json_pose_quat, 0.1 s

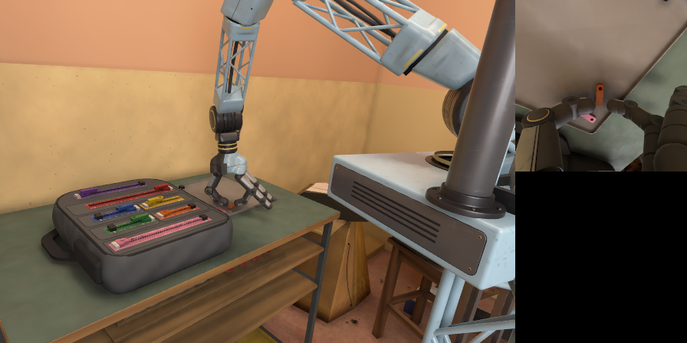R 631 229 740, -7 -12 -99, -56 -82 14, 17, tips 0 -21 157, 30 122 159, 0 19 160, -30 125 157. Base. Camera -307 629 1184, 85 -44 -30, -43 -90 9
{"arm": {"position": [0.631, 0.229, 0.740], "rotation": [0.066, 0.953, -0.296, -0.017], "gripper": 0.017, "thumb": [0.000, -0.021, 0.157], "index": [0.030, 0.122, 0.159], "middle": [0.000, 0.019, 0.160], "ring": [-0.030, 0.125, 0.157]}, "base": [0.000, 0.000, 0.000]}

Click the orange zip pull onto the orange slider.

{"arm": {"position": [0.631, 0.229, 0.730], "rotation": [0.065, 0.953, -0.296, -0.016], "index": [0.030, 0.125, 0.156], "middle": [0.000, 0.018, 0.160], "ring": [-0.030, 0.124, 0.157]}}
